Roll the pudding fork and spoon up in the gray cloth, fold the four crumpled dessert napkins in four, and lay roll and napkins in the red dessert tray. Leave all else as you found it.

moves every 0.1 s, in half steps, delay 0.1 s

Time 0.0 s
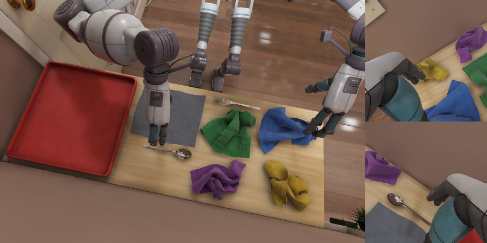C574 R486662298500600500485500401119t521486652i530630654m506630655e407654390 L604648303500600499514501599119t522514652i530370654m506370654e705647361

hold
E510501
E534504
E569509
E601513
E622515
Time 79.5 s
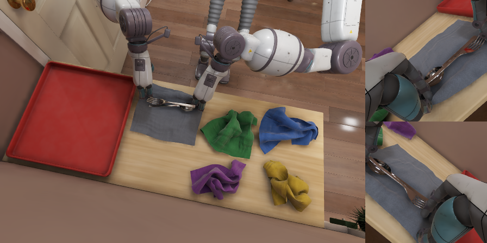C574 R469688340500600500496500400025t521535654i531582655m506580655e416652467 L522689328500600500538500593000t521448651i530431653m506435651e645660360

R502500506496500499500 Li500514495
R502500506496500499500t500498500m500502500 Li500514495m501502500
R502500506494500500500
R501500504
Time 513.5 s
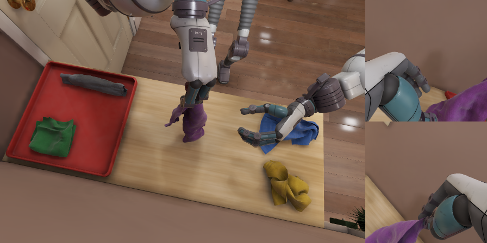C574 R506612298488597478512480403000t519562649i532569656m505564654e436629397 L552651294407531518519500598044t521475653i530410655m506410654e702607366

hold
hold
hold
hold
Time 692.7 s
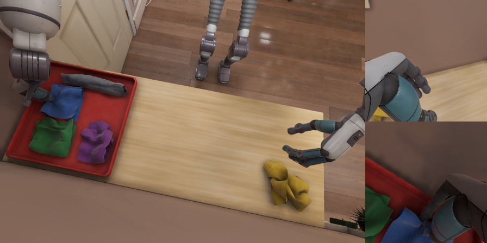C574 R373685326510600498403510522005t521546652i530571655m506573654e409589430 L586648279445582518532500595038t522471654i530413655m505412655e707588370

Ri500520499m500516501
Rt500492500i500509499
Ri500502500m500503500
Ri500499500
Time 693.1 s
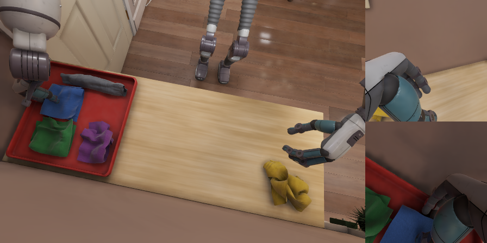C574 R373685326510600498403510522041t521527653i530589654m506588655e409589430 L586648279445582518532500595038t522471654i530413655m505412655e707588370

hold
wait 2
R500494500
R497486499501500502500
R497478499
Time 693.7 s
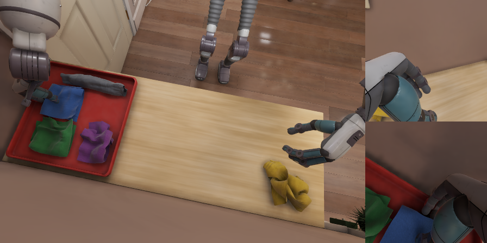C574 R373684326509600498403510522040t521527653i530588654m506588655e409589430 L586648279445582518532500595038t522471654i530413655m505412655e707588370

R498474501501500504500
R498472501501500504500
R497472499501500504500
R497472499e500486500
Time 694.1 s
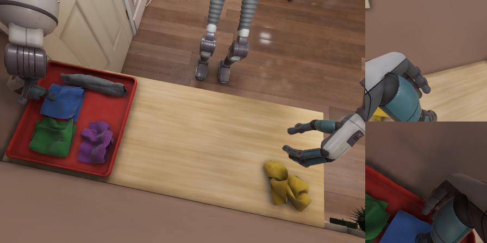C574 R373679326507600498403507522040t521527653i530588654m506588655e409588431 L586648279445582518532500595038t522471654i530413655m505412655e707588370

R499470498501500504500e501482504
R504470499501498504500
R508470497501496502500
R512474498501492502500
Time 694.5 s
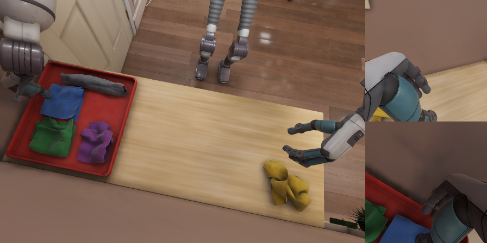C574 R373673326505600499402505521040t521527653i530588654m506588655e409585431 L586648279445582518532500595038t522471654i530413655m505412655e707588370

R519472493499488503500
R524472491499486503500
R529470492501484502500
R531470491501482502500
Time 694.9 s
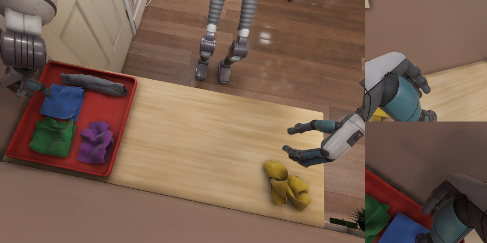C574 R377667324503600499401503513040t521527653i530588654m506588655e408584433 L585648279445582518532500595038t522471654i530413655m505412655e707588370

R533472490501480502500
R533472490501480502500e498488511
R531474491501482502500e499484509
R529476492501484502500
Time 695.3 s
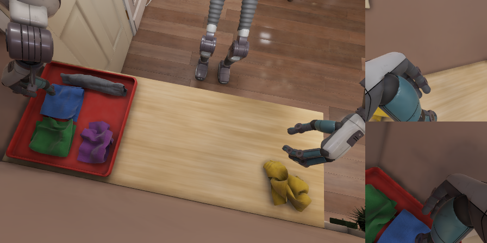C574 R384661322501600500400501498040t521527653i530588654m506588655e408581436 L586648279445582518532500595038t522471654i530413655m505412655e707588370

R527480492500484500500
R521484494500488500500
R516488496500490500500
R508492497
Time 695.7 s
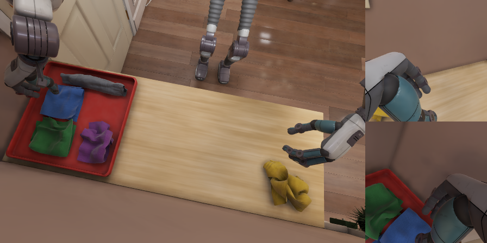C574 R388657321500600500401500490040t521527653i530588654m506588655e407580437 L586648279445582518532500595038t522471654i530413655m505412655e707588370

hold
hold
hold
R509504495500502500500i500501500
R519508489500504500500t501507499i500496499m500497499
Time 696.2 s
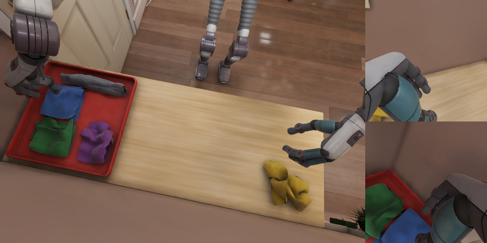C574 R389657321501600500401501488040t521527653i530588654m506588655e407580438 L586648279445582518532500595038t522471654i530413655m505412655e707588370

R529512481500506500500t500501500i500499500m500499500
R534512477500508500500t500505500i500498500m500498500
R538512475500508500500t501513497i500492499m500495499
R540512475501508502500t500499500i500501500m500500501e517492460
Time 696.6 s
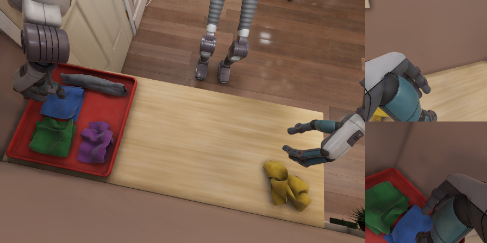C574 R395659317501600500400501493035t522531653i530586654m506587654e409580433 L586648279446582518532500595038t522471654i530413655m505412655e707588370

R541512472501510502500i500501501m500501501e521492452
R545514471500510500500t499492502i500504501m500502501e522496449
R547516470500510500500e523498451
R547518470500510500500
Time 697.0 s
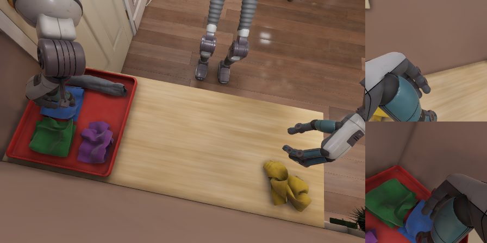C574 R403662312500600500400500499036t521530653i530586655m506586655e413579424 L586648279445582518532500595038t522471654i530413655m505412655e707588370

R545516471500510500500
R541518472500510500500
R540518475500510500500
R538518475500510500500
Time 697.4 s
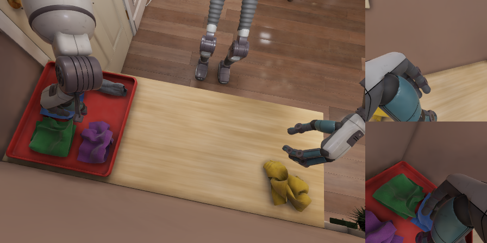C574 R412665306500600500400500506036t521530653i530586655m506586655e417580414 L586648279446582518532500595038t522471654i530413655m505412655e707588370

R533518479500508500500e520502463
R529518481500506500500e522502466
R520518486500506500500e516504475
R516518490500506500500
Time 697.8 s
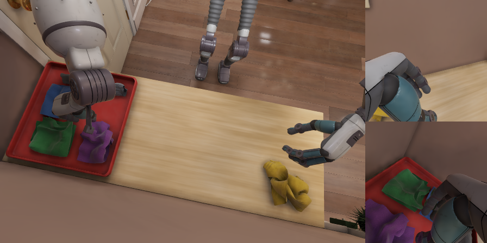C574 R418669301500600500401500512036t521530653i530586655m506586655e422581407 L586648279446582518532500595038t522471654i530413655m505412655e707588370

R509522495500506500500
R507522495
R506528498500504500500
R504526499500504500500
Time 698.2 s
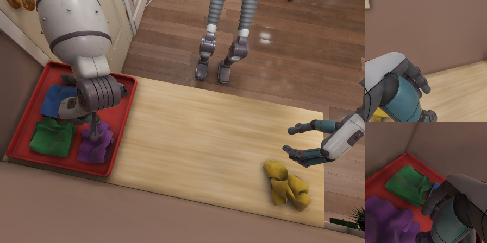C574 R421674300500600500401500516036t521530653i530586655m506586655e424584403 L586648279445582518532500595038t522471654i530413655m505412655e707588370

R504524499
R502518499500502500500
R502510499
hold
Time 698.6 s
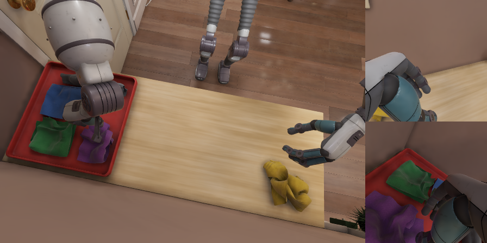C574 R421678300500600500402500518036t521530653i530586655m506586655e425585402 L586648279445582518532500595038t522471654i530413655m505412655e707588370

R500500500
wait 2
R500506500t500501500i500499500m500499500
R501514502
R503520503
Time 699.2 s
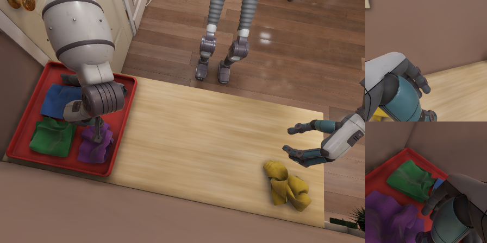C574 R421678300500600500402500518035t521530653i530586655m506586655e425586401 L586648279445582518532500595038t522471654i530413655m505412655e707588370

R504524505e501506497
R504526505e503502497
R503526503
R503520501
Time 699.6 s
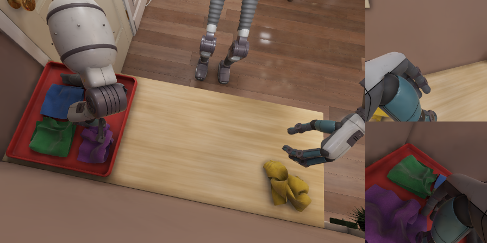C574 R422683301500600500402500518034t521531653i530585655m506585655e426587401 L586648279445582518532500595038t522471654i530413655m505412655e707588370

R501518504
R501508502
R501504502
hold
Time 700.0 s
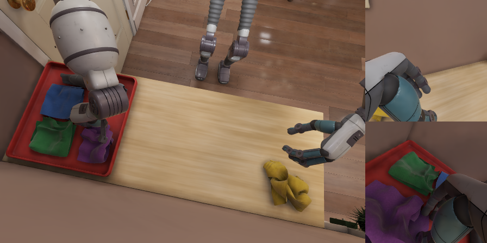C574 R422686301500600500402500518034t521531653i530585655m506585655e426588400 L585648279445582518532500595038t522471654i530413655m505412655e707588370

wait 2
R500502500
R500504500
R500508500
R500510500
